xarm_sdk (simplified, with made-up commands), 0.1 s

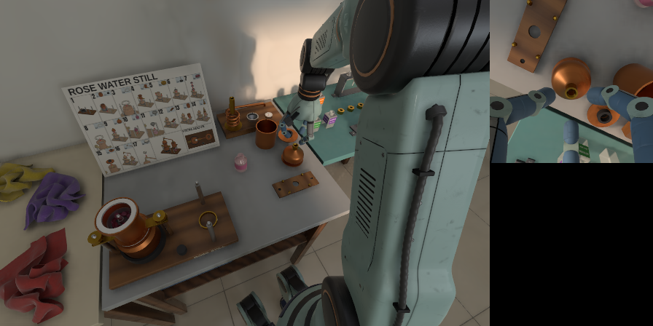R 388 -240 138, 1 1 -100, 98 -18 0, 40, tips 0 -28 146, 24 14 147, -24 14 147. Base. Camera 43 170 627, 53 -33 -78, -52 -85 0
arm.set_servo_cartesian([387.8, -239.6, 137.6, 179.7, -0.4, 79.8])
arm.set_gripper_position(239)
arm.move_thumb(0.0, -28.0, 146.3)
arm.move_index(24.3, 13.8, 146.5)
arm.move_middle(-24.3, 13.8, 146.5)
base.move(0.0, 0.0, 0.0)

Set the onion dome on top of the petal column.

arm.set_servo_cartesian([389.3, -248.8, 119.6, 179.5, 0.1, 79.8])
arm.set_gripper_position(241)
arm.move_thumb(0.0, -28.2, 146.4)
arm.move_index(23.9, 13.9, 146.1)
arm.move_middle(-24.6, 14.5, 146.1)
